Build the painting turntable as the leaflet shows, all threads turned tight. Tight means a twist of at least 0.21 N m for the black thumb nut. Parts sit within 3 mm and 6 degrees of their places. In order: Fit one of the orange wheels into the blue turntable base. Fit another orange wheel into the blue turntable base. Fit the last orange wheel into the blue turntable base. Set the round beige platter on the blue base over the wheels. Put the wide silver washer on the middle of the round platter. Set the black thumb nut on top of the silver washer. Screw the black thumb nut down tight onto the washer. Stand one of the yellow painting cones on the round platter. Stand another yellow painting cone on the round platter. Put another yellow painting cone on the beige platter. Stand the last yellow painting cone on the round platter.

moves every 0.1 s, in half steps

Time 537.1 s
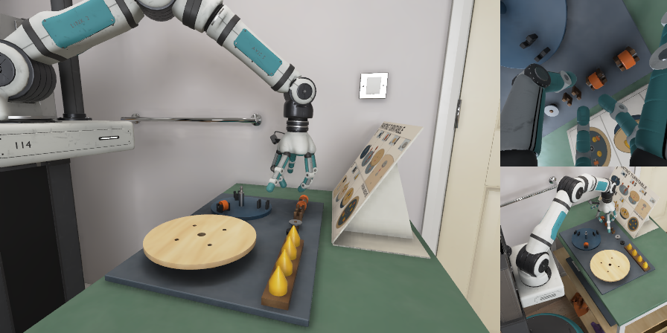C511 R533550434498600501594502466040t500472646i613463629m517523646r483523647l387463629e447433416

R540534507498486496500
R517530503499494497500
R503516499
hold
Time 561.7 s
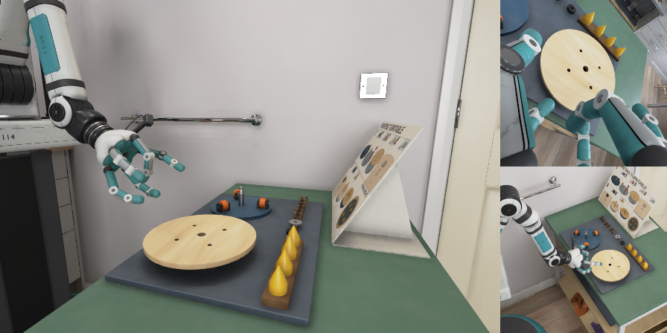C511 R449536389582553476461519410125t500417647i483505613m547564647r471540647l453485646e371406419

R462534478505510464500
R478538485504506477500
R495532493501502489500
R500518496
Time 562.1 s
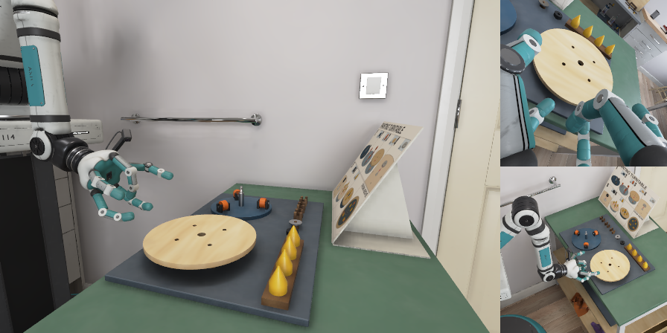C511 R444543386589538473461529412125t500417647i483505613m547564647r471540647l453485646e380418408

hold
R498500499
hold
hold
hold
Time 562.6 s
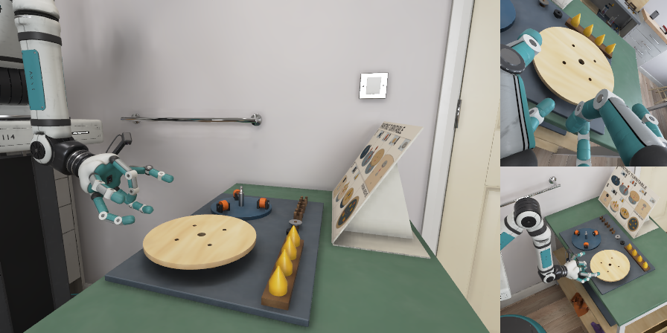C511 R444544386589538473461529412125t500417647i483505613m547564647r471540647l453485646e381419407

R501512498
R504530498
R514548496
R522554494
